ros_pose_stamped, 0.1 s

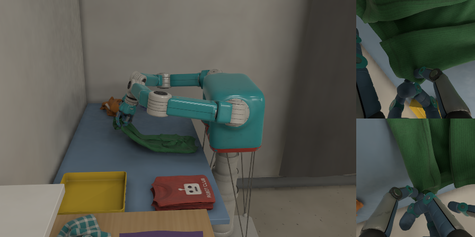R 564 -112 134, 35 4 -93, 84 42 34, 0, tips 0 -4 120, -17 0 79, 0 10 124, -98 0 106. L 558 30 133, 34 4 -94, -85 -41 -32, 2, tips 0 5 121, 99 0 106, 0 -10 124, 17 0 79. Base. Camera 343 1496 786, -4 -92 -38, -100 3 4
right_pose: {position: {x: 0.5637, y: -0.1123, z: 0.1339}, orientation: {x: 0.525, y: 0.831, z: 0.113, w: 0.141}}
right_gripper: {position: 0.0002}
right_thumb: {thumb_x: 0.0000, thumb_y: -0.0036, thumb_z: 0.1201}
right_index: {index_x: -0.0173, index_y: 0.0000, index_z: 0.0789}
right_middle: {middle_x: 0.0000, middle_y: 0.0099, middle_z: 0.1235}
right_ring: {ring_x: -0.0980, ring_y: 0.0000, ring_z: 0.1064}
left_pose: {position: {x: 0.5577, y: 0.0297, z: 0.1331}, orientation: {x: -0.830, y: 0.530, z: -0.134, w: 0.109}}
left_gripper: {position: 0.0015}
left_thumb: {thumb_x: 0.0000, thumb_y: 0.0045, thumb_z: 0.1207}
left_index: {index_x: 0.0985, index_y: 0.0000, index_z: 0.1059}
left_middle: {middle_x: 0.0000, middle_y: -0.0104, middle_z: 0.1237}
left_ring: {ring_x: 0.0171, ring_y: 0.0000, ring_z: 0.0789}
base: {forward: 0.0000, left: 0.0000, turn_left: 0.000}

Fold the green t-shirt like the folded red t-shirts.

right_pose: {position: {x: 0.5579, y: -0.1128, z: 0.1431}, orientation: {x: 0.524, y: 0.830, z: 0.121, w: 0.151}}
right_gripper: {position: 0.0000}
right_thumb: {thumb_x: 0.0000, thumb_y: -0.0013, thumb_z: 0.1188}
right_index: {index_x: -0.0173, index_y: 0.0000, index_z: 0.0795}
right_middle: {middle_x: 0.0000, middle_y: 0.0007, middle_z: 0.1188}
right_ring: {ring_x: -0.0978, ring_y: 0.0000, ring_z: 0.1064}
left_pose: {position: {x: 0.5525, y: 0.0305, z: 0.1426}, orientation: {x: -0.828, y: 0.528, z: -0.147, w: 0.117}}
left_gripper: {position: 0.0000}
left_thumb: {thumb_x: 0.0000, thumb_y: -0.0004, thumb_z: 0.1182}
left_index: {index_x: 0.0979, index_y: 0.0000, index_z: 0.1057}
left_middle: {middle_x: 0.0000, middle_y: -0.0015, middle_z: 0.1195}
left_ring: {ring_x: 0.0171, ring_y: 0.0000, ring_z: 0.0795}
